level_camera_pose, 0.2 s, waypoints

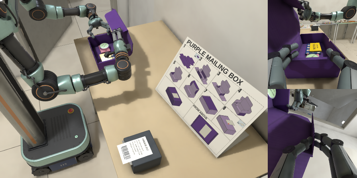R -76 612 885, -11 -10 99, -36 -92 -14, 0, tips 0 -6 145, 12 10 147, -12 8 147. L -198 734 1053, 36 10 -93, -93 11 -35, 72, tips 0 45 146, 12 -44 147, -12 -44 146. Base. Camera 1623, -1 76 65, 100 1 0
R481653471489490599464408486000t500500500i500500500m500500500 L450684513536510407407511465072t500500500i500500500m500500500 B500500500

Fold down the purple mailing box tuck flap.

R483656472486485598447418480000t500513493i500484493m500488495 L450686513536510407407511465073t500501500m500502500
